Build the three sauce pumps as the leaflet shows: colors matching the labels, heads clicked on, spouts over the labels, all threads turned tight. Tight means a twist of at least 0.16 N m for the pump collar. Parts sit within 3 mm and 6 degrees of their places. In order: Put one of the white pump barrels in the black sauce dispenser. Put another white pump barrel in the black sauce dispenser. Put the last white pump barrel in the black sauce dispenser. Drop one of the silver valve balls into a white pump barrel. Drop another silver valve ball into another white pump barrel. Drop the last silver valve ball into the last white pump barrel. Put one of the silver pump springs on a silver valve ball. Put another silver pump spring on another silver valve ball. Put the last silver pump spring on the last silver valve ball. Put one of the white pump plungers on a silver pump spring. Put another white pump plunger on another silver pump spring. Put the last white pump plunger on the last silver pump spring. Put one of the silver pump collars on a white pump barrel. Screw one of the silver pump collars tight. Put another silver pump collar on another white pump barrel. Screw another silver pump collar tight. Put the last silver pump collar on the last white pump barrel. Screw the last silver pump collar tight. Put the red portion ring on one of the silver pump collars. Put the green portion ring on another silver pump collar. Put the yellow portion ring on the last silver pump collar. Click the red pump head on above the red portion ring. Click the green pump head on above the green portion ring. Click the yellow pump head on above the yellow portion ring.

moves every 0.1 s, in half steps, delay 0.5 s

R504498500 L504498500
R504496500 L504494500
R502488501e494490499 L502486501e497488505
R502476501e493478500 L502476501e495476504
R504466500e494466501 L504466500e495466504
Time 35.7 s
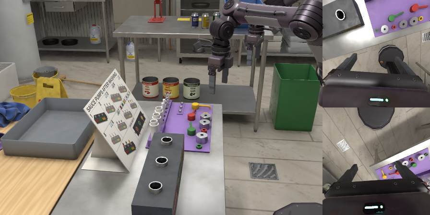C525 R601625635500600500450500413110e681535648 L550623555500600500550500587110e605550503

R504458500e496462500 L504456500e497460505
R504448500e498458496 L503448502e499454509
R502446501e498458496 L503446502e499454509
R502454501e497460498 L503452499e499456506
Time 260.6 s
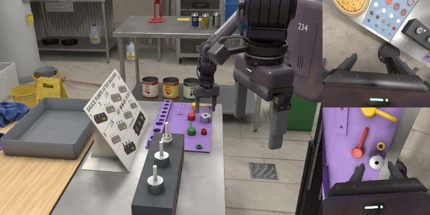C525 R547682622500600500597500523067e596556629 L542575390500600500469500595110e617503396

R502498497
hold
hold
hold
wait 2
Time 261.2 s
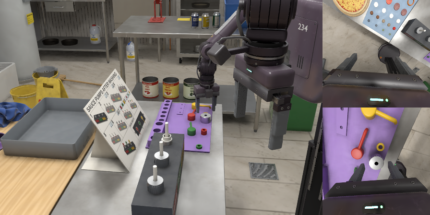C525 R547681622500600500597500523067e596556629 L542575390500600500469500595110e617503396

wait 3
R504510498
R505522496e471498501
R505532496e455494500
R502538497e446500500
R501534498e452504498
R503526499e463504498
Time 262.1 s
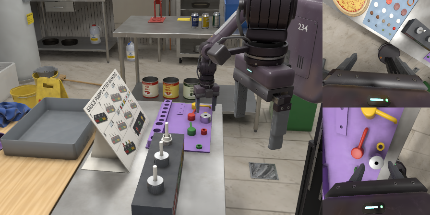C525 R547682622500600500597500523067e595556629 L542575390500600500469500595110e617503396

R503514499e480502497
Re494500499
hold
R503498499500500500475
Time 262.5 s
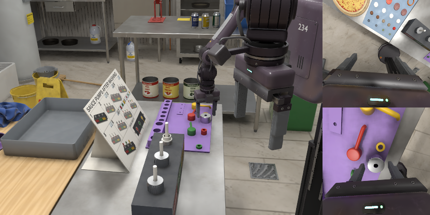C525 R547689621500600500597500523067e585556629 L542575390500600500469500595110e617503396

hold
hold
hold
hold
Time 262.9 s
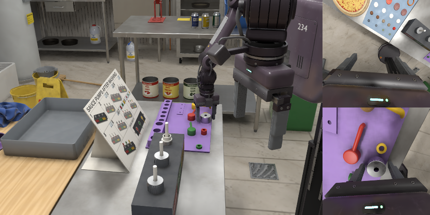C525 R547692621500600500597500522067e583556629 L542575390500600500469500595110e618503396

hold
hold
hold
hold
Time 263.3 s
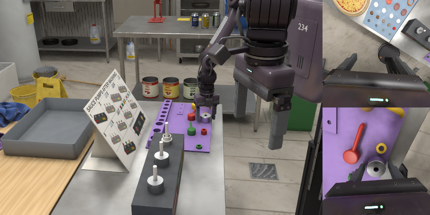C525 R547692621500600500597500522063e582556629 L542575390500600500469500595110e617502396

hold
R500482496500498500500
R497466486500492500500e514482500
R487452461499478502500e514478500
R475442438500464500500e512486500
R468444423502456501500
